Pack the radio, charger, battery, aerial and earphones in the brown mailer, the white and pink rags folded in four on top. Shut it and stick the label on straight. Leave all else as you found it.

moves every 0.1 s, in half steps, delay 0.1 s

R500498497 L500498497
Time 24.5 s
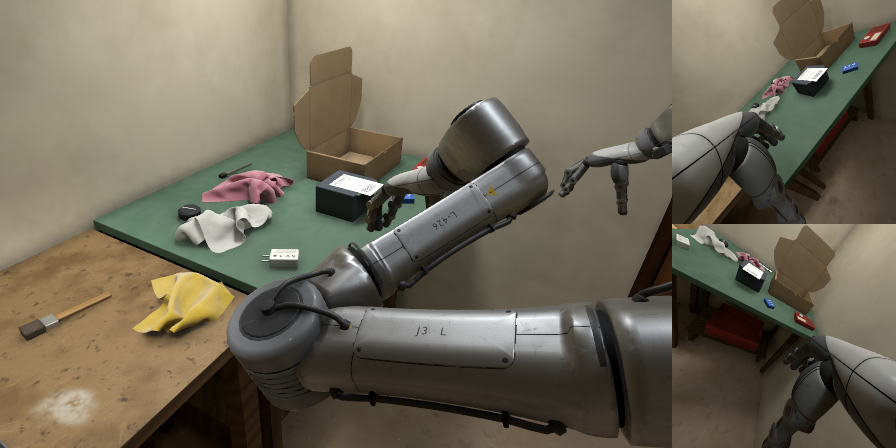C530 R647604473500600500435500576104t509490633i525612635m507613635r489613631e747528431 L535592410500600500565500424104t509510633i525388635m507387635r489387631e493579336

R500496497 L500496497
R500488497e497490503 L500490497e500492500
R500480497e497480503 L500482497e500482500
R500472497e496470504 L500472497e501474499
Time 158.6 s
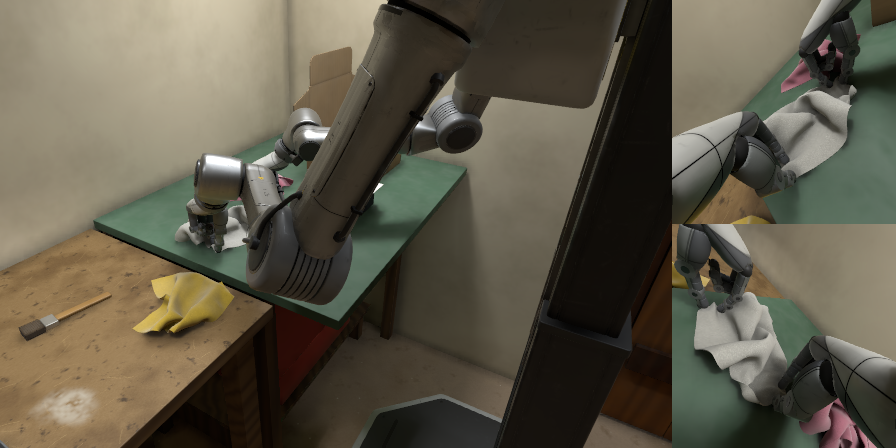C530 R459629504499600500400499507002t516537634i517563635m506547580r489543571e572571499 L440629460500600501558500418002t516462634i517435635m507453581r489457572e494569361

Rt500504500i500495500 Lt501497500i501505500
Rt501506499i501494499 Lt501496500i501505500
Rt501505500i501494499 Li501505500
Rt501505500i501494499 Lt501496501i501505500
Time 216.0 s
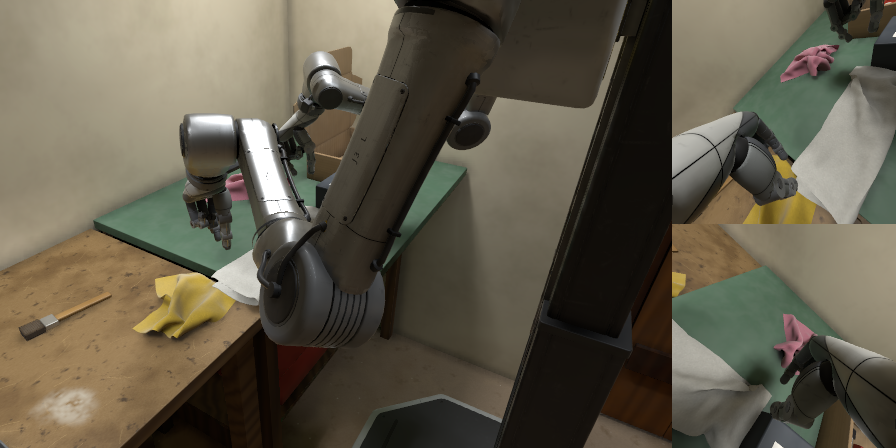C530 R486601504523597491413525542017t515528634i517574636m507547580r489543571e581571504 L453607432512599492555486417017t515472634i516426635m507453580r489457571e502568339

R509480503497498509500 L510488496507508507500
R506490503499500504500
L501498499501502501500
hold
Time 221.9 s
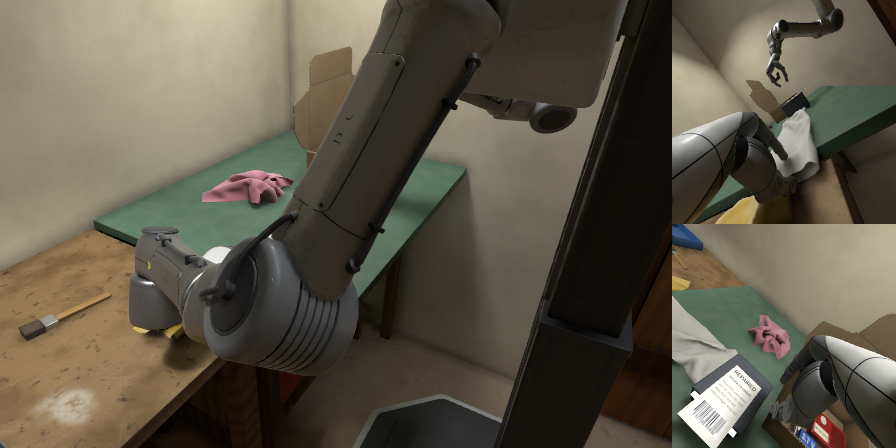C530 R520590523501600500406501534017t515528634i517574636m507547580r489543571e628562510 L461631425518585549472552420013t515470634i517427636m507453581r489457571e493559326

Lt501496500i500505500
Lt501496500i500505500
Lt500496500i500506500
Lt501496500i501506500
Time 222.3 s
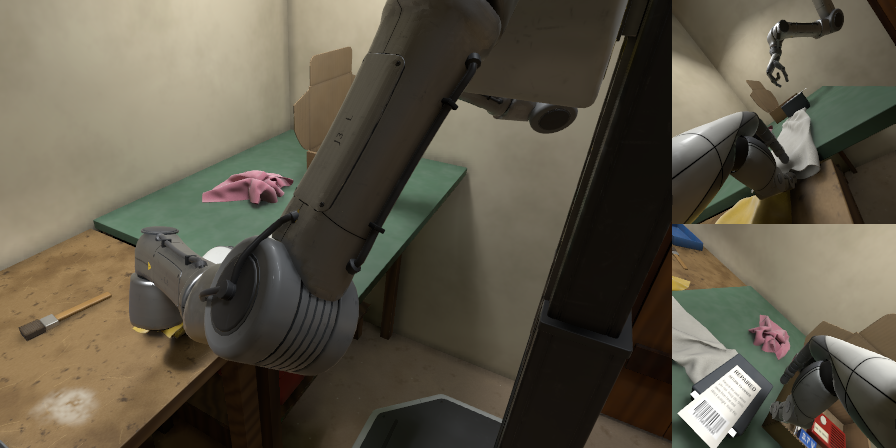C530 R520590523501600500406501534017t515528634i517574636m507547580r489543571e628562510 L461631425518585550472553420005t516464634i517433636m507453581r489457571e493559326

Lt501496500i501507500
Lt501496500i501508499
Lt501496500i501509499
Lt501496500i501504499
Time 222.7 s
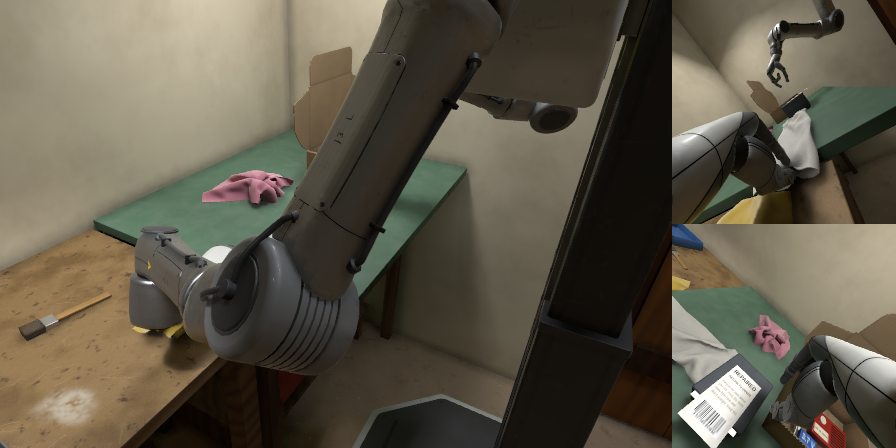C530 R520590523501600500406501534017t515528634i517574636m507547580r489543571e628562510 L461631425518585550472553420000t517460634i517438637m507453581r489457571e493559326

Lt501496500
Lt500496500i500501499
Lt501496500
Lt501496500
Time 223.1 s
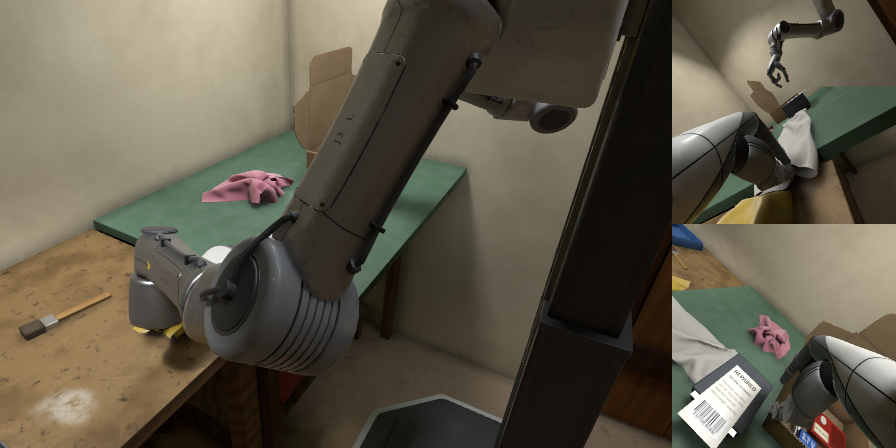C530 R520590523501600500406501534017t515528634i517574636m507547580r489543571e628562510 L461631425518585550472553420000t518455634i517437636m507453581r489457571e493559326

Lt501496500
Li501505499
Lt501488495i503516494m500500498r500500498
Lt502478490i505526489m500500496r500500497
Lt503472486i506532485r500500497
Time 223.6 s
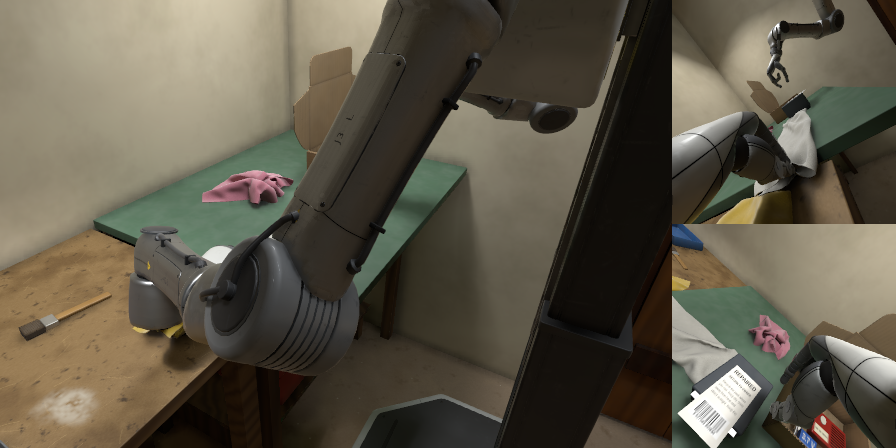C530 R520590523501600500406501534017t515528634i517574636m507547580r489543571e628562510 L461631425518585550472553420000t518453635i517438636m507453580r489457571e493559326

Lt503472487m500500497r500500497
Lt503472487m500500497r500500497
Lt503472487m500500497r500500497
L503500500t503472486m500500497r500500497
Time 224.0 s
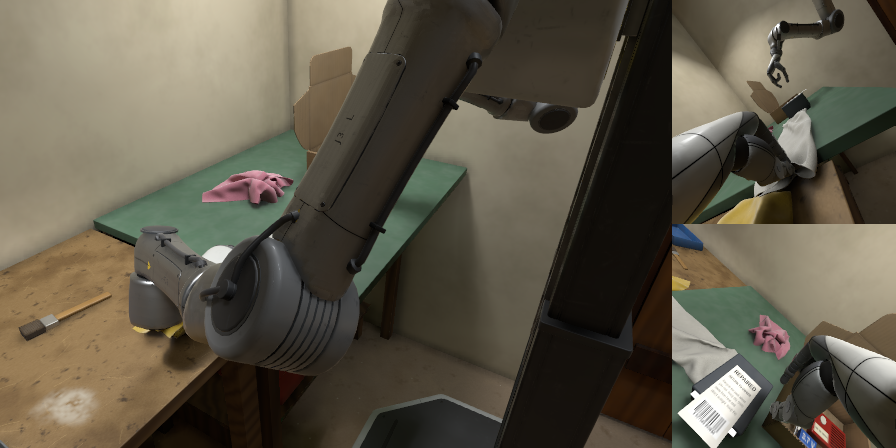C530 R520590523501600500406501534017t515528634i517574636m507547580r489543571e628562510 L461631425518585550472553420000t518453634i517439636m507452575r489457566e493559326

L504494504t503472486m500500497r500499497
L506486506t503472486m500500497r500499497
L509478508t503472486m500500497r500499497
L509470511t503472487m500500497r500499498
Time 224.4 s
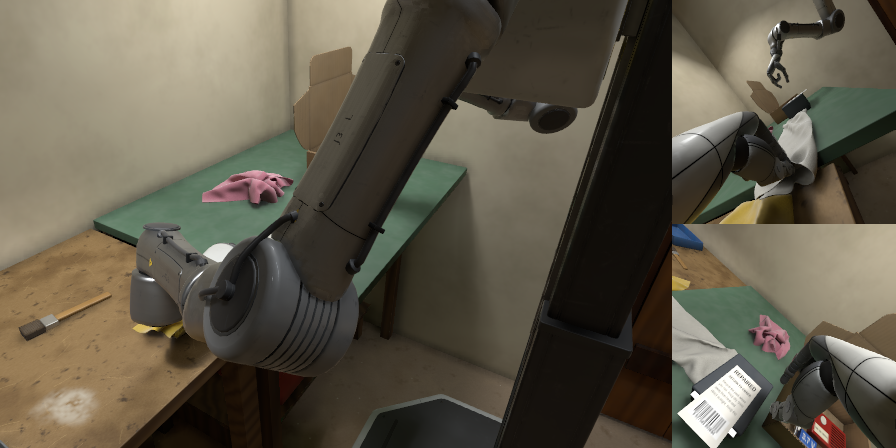C530 R520590523501600500406501534017t515528634i517574636m507547580r489543571e628562510 L462629426518585550472553420000t518452634i517440636m507452572r489456563e493558324

L509466514t503473487m500500497
L509464514t503473487m500499497r500498499
L510464515t503473487
L511464514t503473487
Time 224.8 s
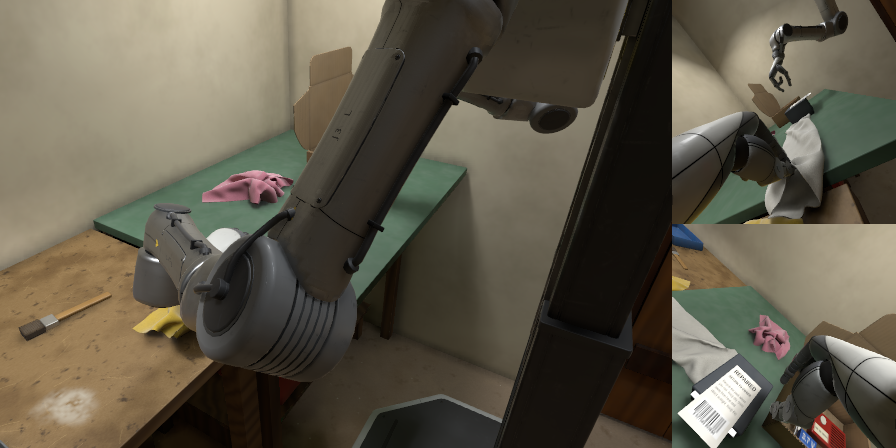C530 R520590523501600500406501534017t515528634i517574636m507547580r489543571e628562510 L464622429518585549472552420000t518452634i517440636m507452568r489454561e492556322

L510464513t503473487
L510468513t503473487
L507472513t503473487e487490496
L506476508t503473487
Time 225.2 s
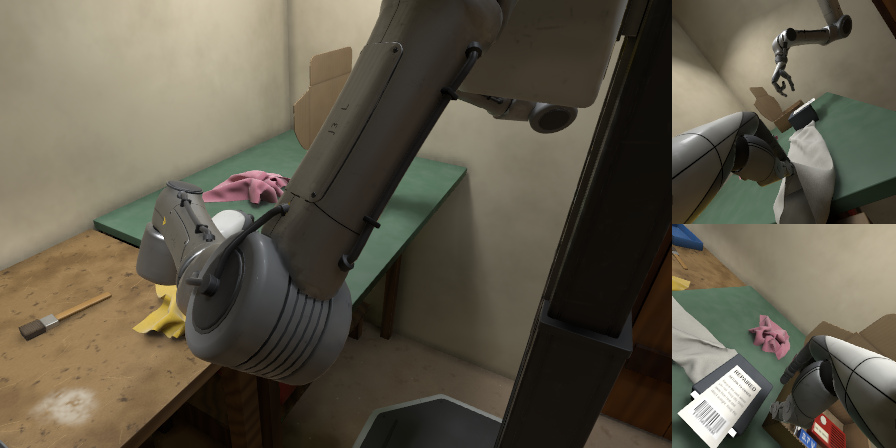C530 R520590523501600500406501534017t515528634i517574636m507547580r489543571e628562510 L466615432518585549472552420000t518452634i517440636m507451568r489453560e490554320

L506482506t503473487
Lt503473487
L503496500t503473487
Lt503473487
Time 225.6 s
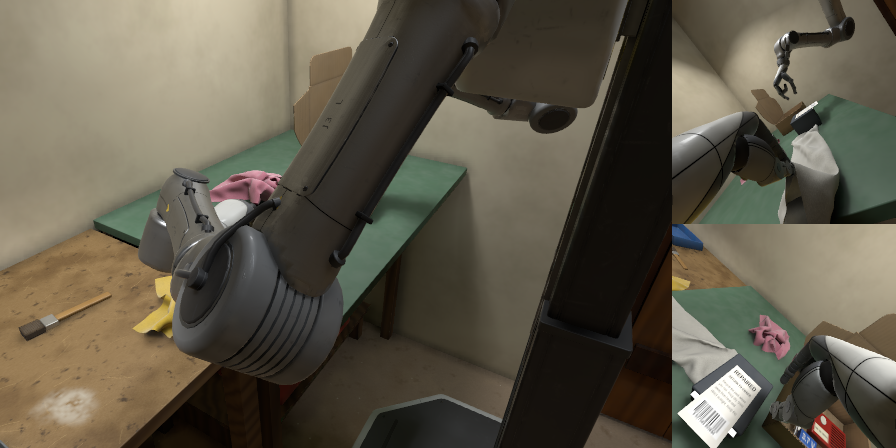C530 R520590523501600500406501534017t515528634i517574636m507547580r489543571e628562510 L466612434518585549472553420000t518452634i517440636m507451568r489453560e489553319

Lt503473487
Lt503473487
Lt503473487
Lt503473487
Lt503473487
Lt503473487
Lt503473487
Lt503473487
Lt503473487
Lt503473487
L500504497t503473487
L497508494t503473487
L496514490t503473487
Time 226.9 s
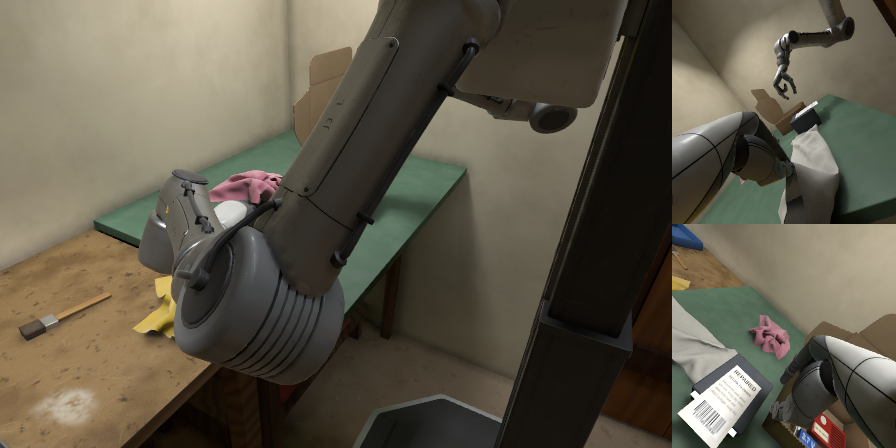C530 R520590523501600500406501534017t515528634i517574636m507547580r489543571e628562510 L466613433518585550472553420000t518452634i517440636m507451568r489453560e489553320

L493520487t503473487
L491524486500502500500t503473487
L491526483t503473487
L489528483t503473487
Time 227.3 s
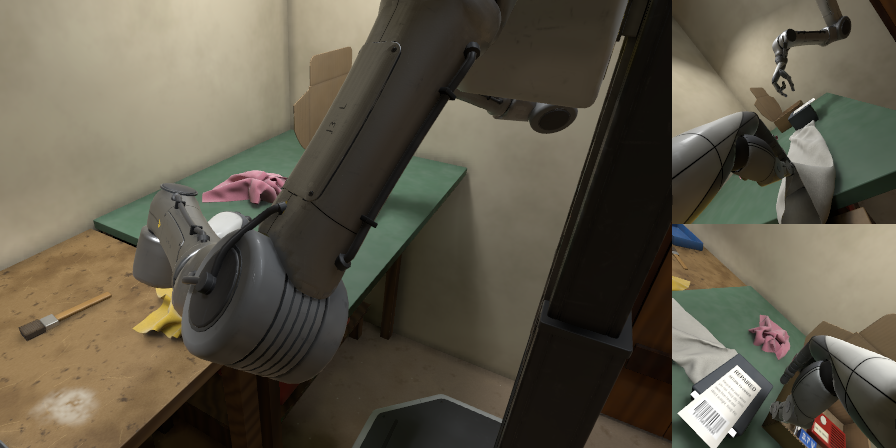C530 R520590523501600500406501534017t515528634i517574636m507547580r489543571e628562510 L464617431518585550471553420000t518452634i517440636m507451568r489453560e490554321

L489530483t503473487
L491528483t503473487
L491526483t503473487
L491524486t503473487
